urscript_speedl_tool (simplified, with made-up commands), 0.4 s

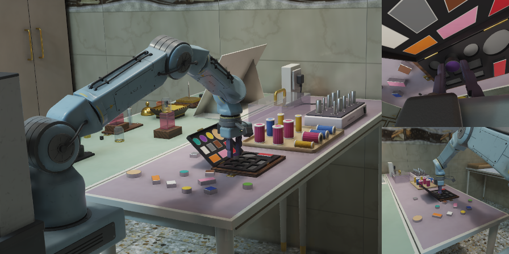R 100 531 1880, 0 100 0, 73 0 68, 27. Camera 1375, -1 23 97, 100 5 0

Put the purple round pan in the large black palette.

speedl(in_tool([0.003, -0.002, 0.027, 0.00, 0.00, 0.00]), a=5)
rq_move(179)
